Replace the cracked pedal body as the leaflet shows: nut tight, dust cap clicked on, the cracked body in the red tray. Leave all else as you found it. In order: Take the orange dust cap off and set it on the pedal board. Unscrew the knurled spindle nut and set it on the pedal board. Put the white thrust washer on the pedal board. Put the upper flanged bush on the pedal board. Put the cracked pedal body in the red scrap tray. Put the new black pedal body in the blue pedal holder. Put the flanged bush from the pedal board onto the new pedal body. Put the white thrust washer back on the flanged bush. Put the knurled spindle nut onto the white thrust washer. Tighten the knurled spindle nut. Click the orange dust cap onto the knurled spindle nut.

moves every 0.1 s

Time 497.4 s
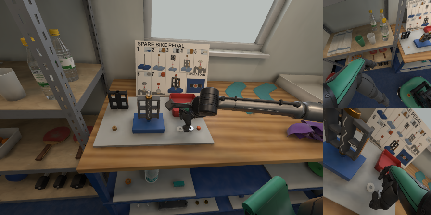C538 R528596350499600500491500600024t516519607i516574608m506543569r490541561l478540555e610535293 L383516262540591486533472410096t515512623i521394624m504394625r487393622l472396602e378531194 E472532

R500475500m500500504r499500503l500500502
R500486500l500500502
Rm500500502r500500502
hold
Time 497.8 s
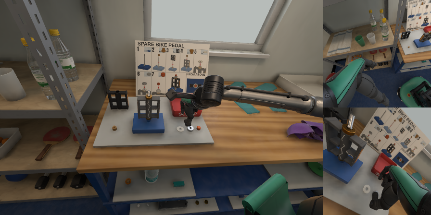C538 R528590350500600500491500600024t516519606i517574607m506544574r490541564l479540559e610535292 L383516262540591486533472410096t515512623i521394624m504394625r487393622l472396602e378531193 E472532

Rl500499501
Rr500499501
Rt501499504i500504506m500500504
Rt503491513i501513515m499504522
Rt501481517i502524516m499527543
Rt499473511i504525508m500552543
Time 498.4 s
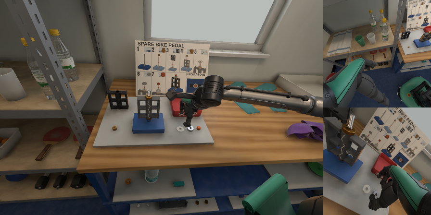C538 R528590350500600500491500600036t518513616i517585620m505545591r490540566l478539560e610535292 L383516262540591486533472410096t515512623i521394624m504394625r487393622l472396602e378531194 E472532

Rt498479504i506513502m501554525
Rt498489499i505506499m501533505
Rt498496499i503502500m501515499
Rt499499500
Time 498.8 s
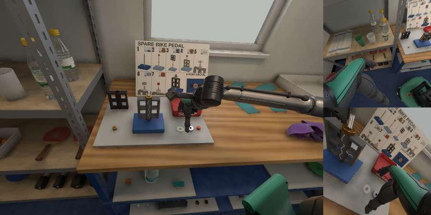C538 R528590350500600500491500600096t516488623i523605624m506602625r490540566l478539560e610535292 L383516262540591486533472410096t515512623i521394624m504394625r487393622l472396602e378531194 E472532

hold
hold
R500494500t500503501i500497501m500496500
R500487500t500509501i500492501m500491500
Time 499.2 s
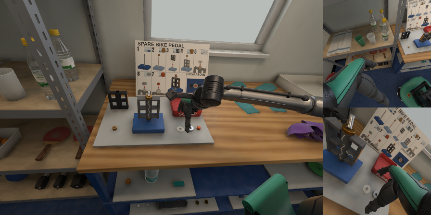C538 R528590350500600500491500600096t515488623i524606624m506606625r490540566l478539560e610535292 L383516262540591486533472410096t515512623i521394624m504394625r487393622l472396602e378531193 E472532

R498478500t500514501i500489501m500487500
R496471500t500513500i500488500m500487500
R493466501t500511500i500489500m500487501
R490463501t500512500i500489500m500488500
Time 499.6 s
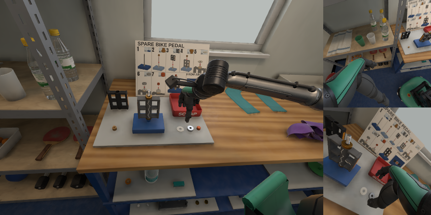C538 R526578350499600500491500600069t515505624i524590626m506588625r490540566l478539560e609533294 L383516262539591486533472410096t515512623i521394624m504394625r487393622l472396602e378531194 E472532

R487462501500499499500t500508500i500489500m500489500
R485462501t500505500i500496500m500495500
R481464502t500504500i500495500m500497500
R476468503e479482519
